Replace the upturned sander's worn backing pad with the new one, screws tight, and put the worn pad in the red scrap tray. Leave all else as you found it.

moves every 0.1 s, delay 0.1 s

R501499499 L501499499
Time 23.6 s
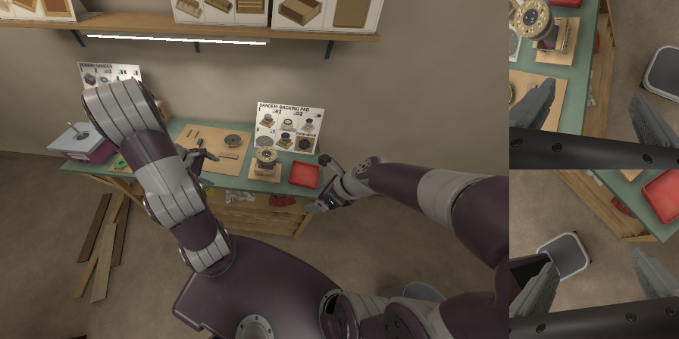C553 R552627319478594527567495574094e558533248 L460645357553582520485533407094e451542311

B501502501
B502507502
B504514504
R498500501 B507522506
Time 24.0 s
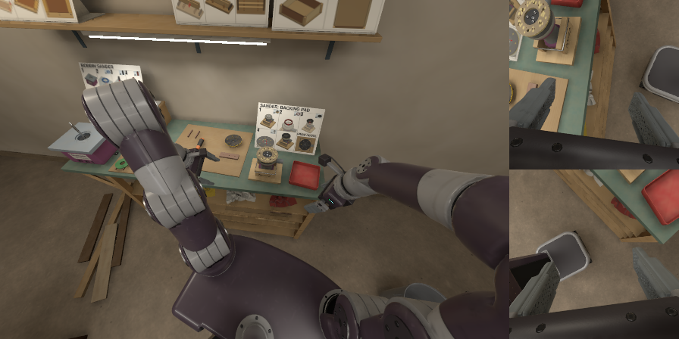C553 R552627319478594527567495574094e558533248 L460645358553582520485533407094e451542311

B510529508
B511536510
B513542512
B515548514
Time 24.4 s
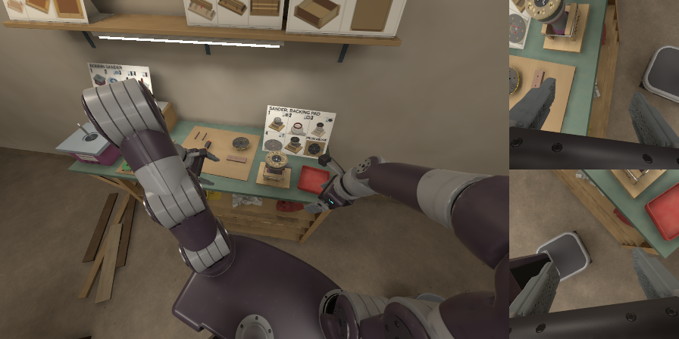C553 R552627319478594527567495574094e559533246 L460645357553582520485533407094e453541310

B517553515
B518558517
B519562518
B520566519
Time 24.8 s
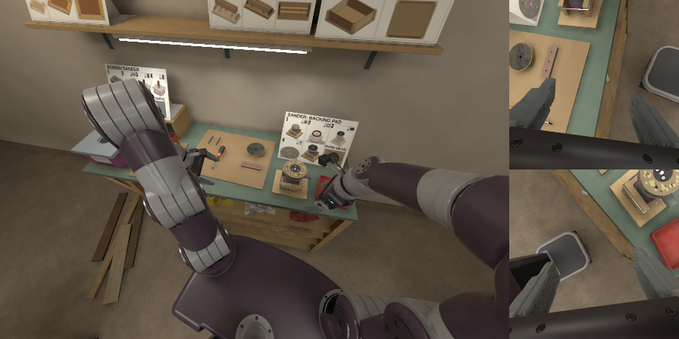C553 R552627319478594527567495574094e560533246 L460645357553582520485533407094e454542309

B521569520
B521570520
B521571520
B522572520
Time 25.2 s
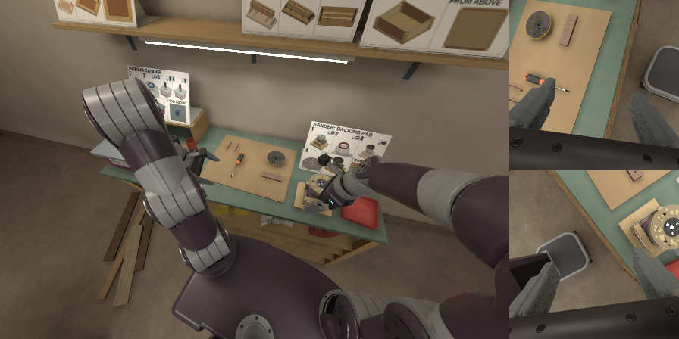C553 R552627319478594526567495574094e561533245 L460645357553582520485533407094e455542308

B522571520
B521569520
B520567520
B520564519
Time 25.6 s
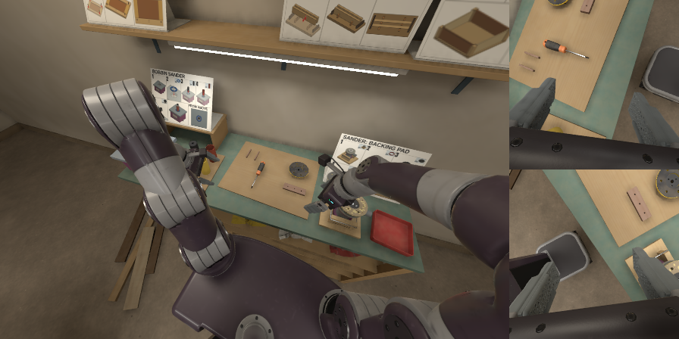C553 R552627319478594526567495574094e561533244 L460646357553582520485533407094e455541308

B519562518
B518557516
B516552514
B515546513
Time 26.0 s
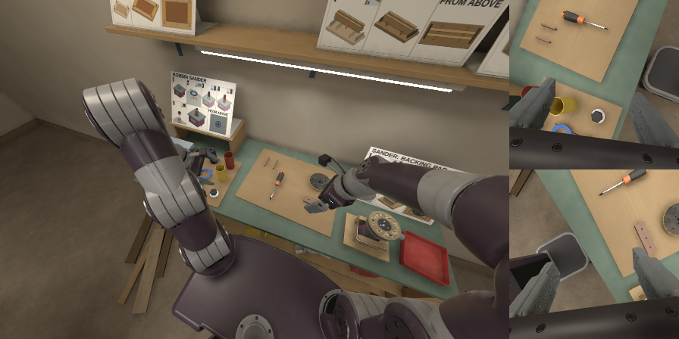C553 R552627319478594526567495574094e561533245 L460645357553582520485533407094e454541309

B512540512
B511534510
B508527508
B506520506
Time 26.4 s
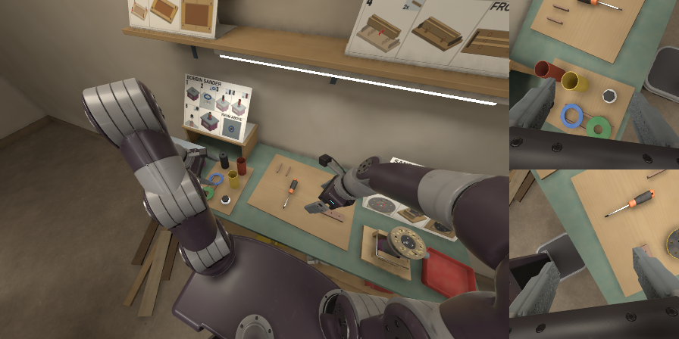C553 R553627319478594526567495574094e560533246 L461645357553582520485533407094e454541309

B504513503
hold
hold
hold
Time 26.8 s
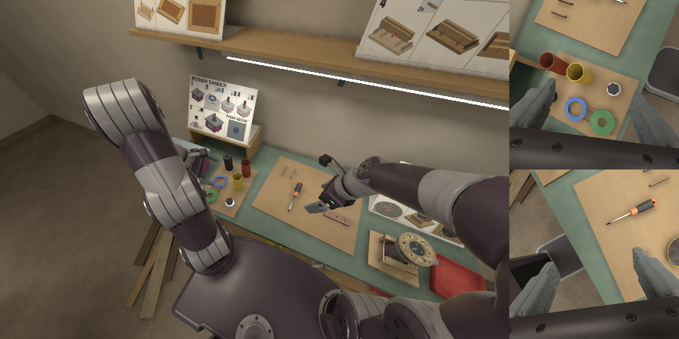C553 R553627319478594526567495574094e559533247 L461645357553582520485533407094e452541310

hold
hold
hold
hold
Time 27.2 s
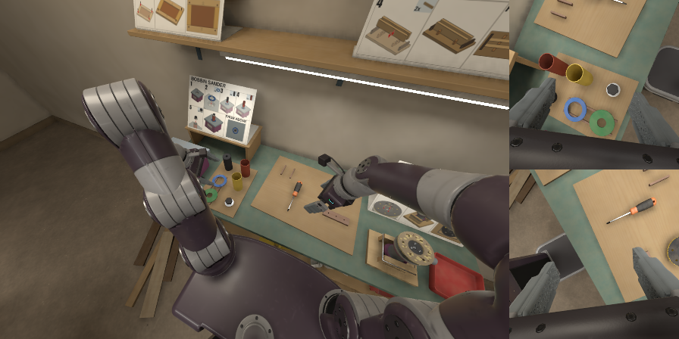C553 R552627319478594527567495574094e558533248 L460645357553582520485533407094e451542311

hold
hold
hold
hold
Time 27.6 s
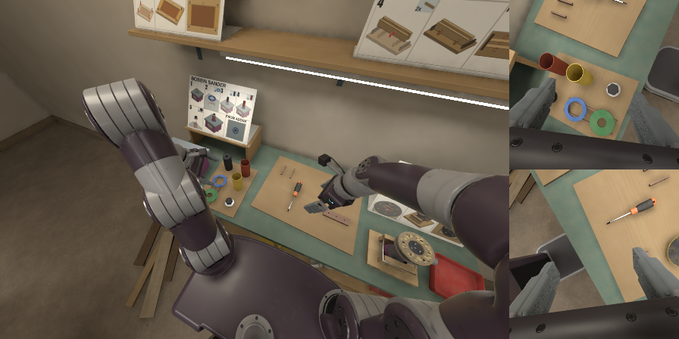C553 R552627319478594527567495574094e558533248 L460645357553582520485533407094e451542311

hold
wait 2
R502501504500497499460
R503504511501492497460
R506508522502484493460
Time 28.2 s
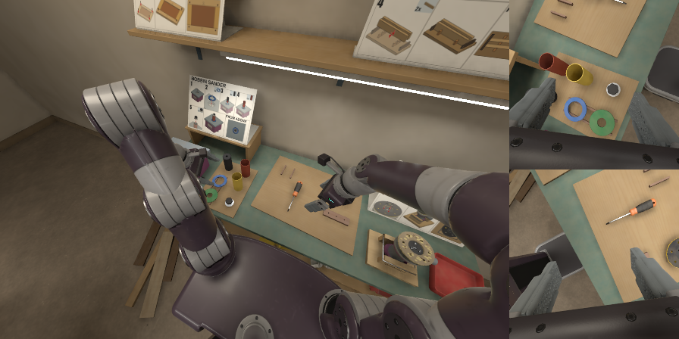C553 R552627321478594526565494576074e558533249 L460645357553582520485533407094e451542311

R508513532502477490486
R509520540502471488500
R509526545503467487500
R509531545503466487500
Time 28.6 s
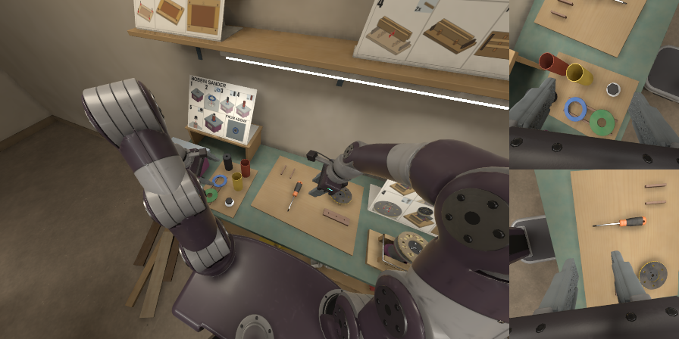C553 R555634335484596521533485593044e560536264 L460645357553582520485533407094e451541311

R508535543502465487500
R507538540502465487500
R506541538502465488500
R505544534502465488500
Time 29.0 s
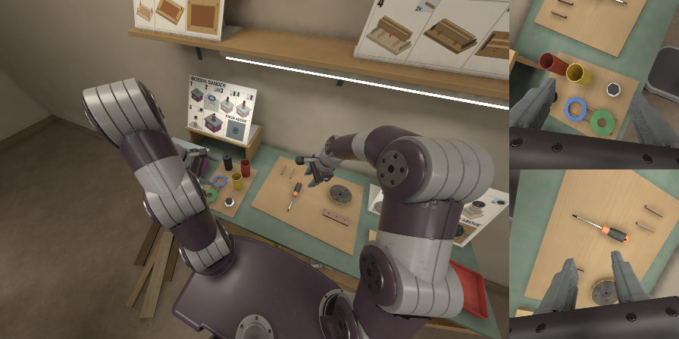C553 R558649353492598517480482596044e560547286 L460645357553582520485533407094e451541311

R504547531501465488500
R503549527501465488500
R503551523500465488500
R502550517500468489500
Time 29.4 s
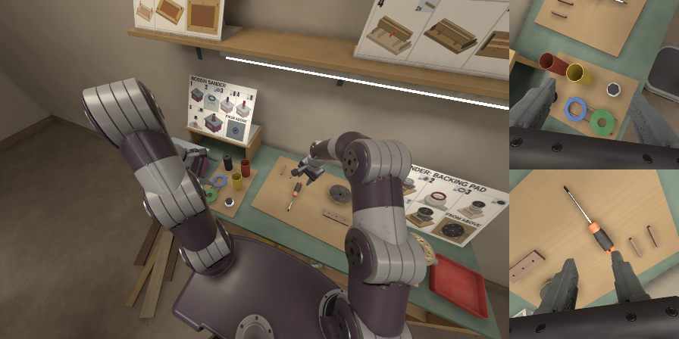C553 R559670366501599515434490574044e559564303 L460645357553582520485533407094e451541310

R501547512500473491500
R501543507500481494500
R501538504501488496500
R500531501
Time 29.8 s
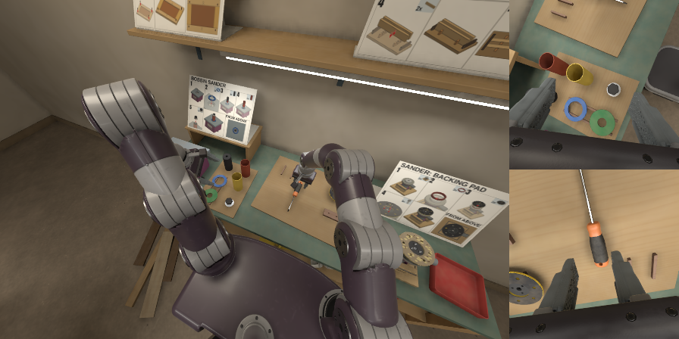C553 R560689371507599514412499548044e557581313 L460645357553582520485533407094e451541310

R500524499
R500516498
R501510498500500500500
R500504499
